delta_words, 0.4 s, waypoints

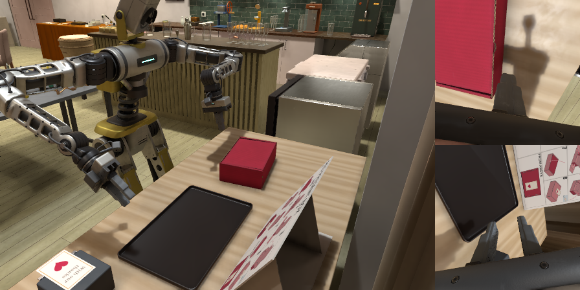R -241 502 686, 71 61 -35, 52 -79 -31, 30. L 18 508 1184, 22 97 -10, -85 24 47, 0. Base. Camera 1445, 0 45 89, 100 0 0

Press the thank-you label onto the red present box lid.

R left 119 down 21 near 81 tipnear 12 cw 2 tipright 19 L right 0 tipaway 0 B500500500
